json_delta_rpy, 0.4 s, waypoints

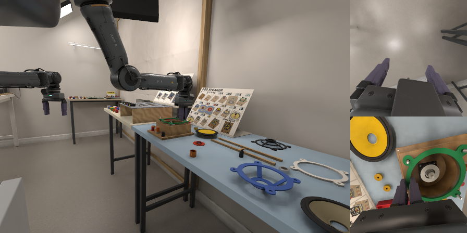R 402 -586 881, 0 0 -100, -57 82 0, 11. L 429 180 874, 0 0 -100, 0 -100 0, 94. Camera -510 -545 1055, 98 0 -18, 1 -100 4

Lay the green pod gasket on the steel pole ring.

{"right": {"position": {"x": 0.0, "y": 0.0, "z": -7.7}, "grip": 0.00}}
